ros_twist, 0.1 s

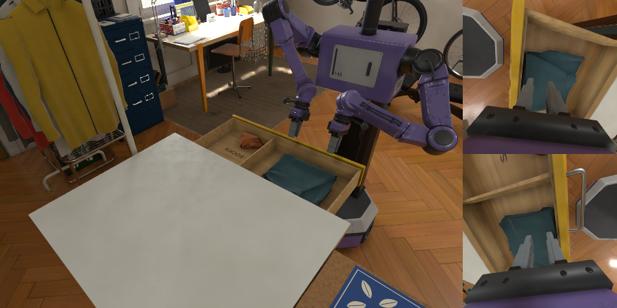R 341 -135 826, 35 0 -94, -94 1 -35, 28. L 345 57 826, 34 0 -94, 94 0 34, 27. Base. Camera 1336 416 1567, -58 -55 -60, -66 75 -5

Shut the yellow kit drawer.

right_twist: {linear: {x: 0.019, y: -0.029, z: 0.036}, angular: {x: 0.00, y: 0.05, z: 0.01}}
right_gripper: {position: 0.039}
left_twist: {linear: {x: -0.068, y: -0.046, z: 0.000}, angular: {x: 0.00, y: 0.00, z: 0.00}}
left_gripper: {position: 0.027}
cmd_vel: {linear: {x: 0.000, y: 0.000}, angular: {z: 0.00}}
